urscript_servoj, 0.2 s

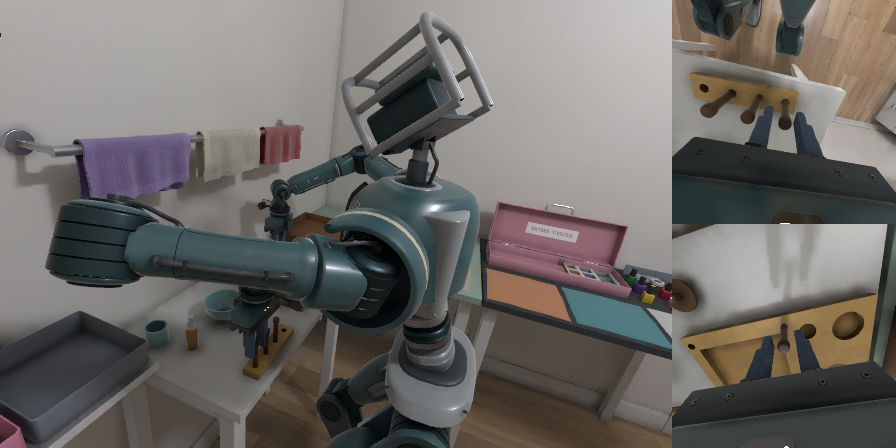R joints 106 48 -125 94 -80 66 -140, 487 -279 76, 0 1 -100, 1 -100 -1, 30. L joints 108 42 -128 140 -102 63 -83, 276 153 71, 1 -1 -100, 0 100 -1, 30. Torso joints 358. Base. Camera -52 633 586, 32 -88 -36, -92 -38 10
servoj([1.8461, 0.8314, -2.1853, 1.6408, -1.3955, 1.1502, -2.4351]) # right
rq_move(186) # right
servoj([1.8845, 0.7258, -2.2266, 2.4416, -1.7758, 1.0963, -1.4525]) # left
rq_move(186) # left
set_torso([0.358])
set_base([0.000, 0.000, 0.0000])

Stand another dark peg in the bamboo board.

servoj([1.9022, 0.8459, -2.1688, 1.6571, -1.3657, 1.2090, -2.4423]) # right
servoj([1.8299, 0.7413, -2.2043, 2.4345, -1.8147, 1.1197, -1.4510]) # left
